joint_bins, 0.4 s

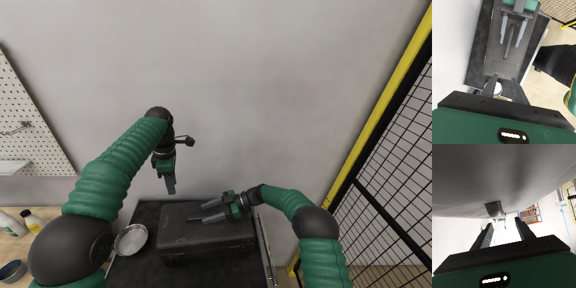R joints 8 60 13 73 61 76 49, 571 40 219, -12 93 -34, -99 -13 -1, 57. L joints 2 30 13 59 -7 92 -74, 556 150 401, 0 0 -100, -99 -12 0, 34. Torso joints 828. Base. Camera 125 -2 874, 83 -1 -56, -1 -100 0

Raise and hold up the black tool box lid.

128 129 128 128 128 127 128 132 128 129 128 127 128 128 128 79 128 128 128 128
